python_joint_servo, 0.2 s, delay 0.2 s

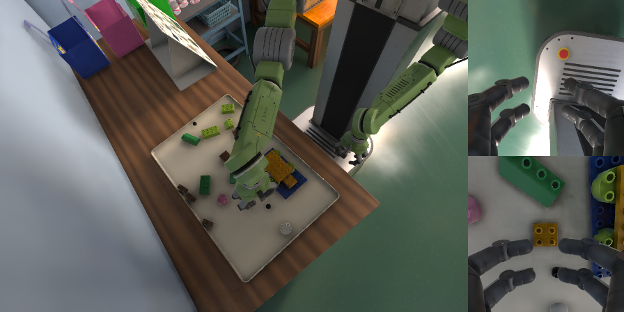R joints -35 36 28 26 144 111 8, 549 134 792, 0 0 -100, -99 15 0, 25, tips 18 -20 130, 18 20 130, -18 20 131, -18 -20 130. L joints -7 -46 4 105 160 73 -98, 125 193 559, 0 0 -100, 11 -99 0, 40, tips 18 28 146, 18 -28 146, -18 -28 146, -18 28 146. Torso joints 664. Base. Camera 640 332 1516, -15 -43 -89, -77 62 -17
right.servo_j([-0.616, 0.637, 0.494, 0.453, 2.515, 1.929, 0.137])
right.gripper.move(0.025)
right.move_thumb(0.018, -0.020, 0.130)
right.move_index(0.018, 0.020, 0.130)
right.move_middle(-0.018, 0.020, 0.131)
right.move_ring(-0.018, -0.020, 0.130)
left.servo_j([-0.115, -0.807, 0.064, 1.827, 2.788, 1.277, -1.702])
left.gripper.move(0.040)
left.move_thumb(0.018, 0.028, 0.146)
left.move_index(0.018, -0.028, 0.146)
left.move_middle(-0.018, -0.028, 0.146)
left.move_ring(-0.018, 0.028, 0.146)
torso.move(0.664)
base.move(0.000, 0.000, 0.000)

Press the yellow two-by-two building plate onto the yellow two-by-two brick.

right.servo_j([-0.617, 0.671, 0.407, 0.447, 2.560, 1.841, 0.181])
right.gripper.move(0.024)
right.move_thumb(0.018, -0.019, 0.130)
right.move_index(0.018, 0.019, 0.130)
right.move_middle(-0.018, 0.019, 0.131)
right.move_ring(-0.018, -0.019, 0.130)
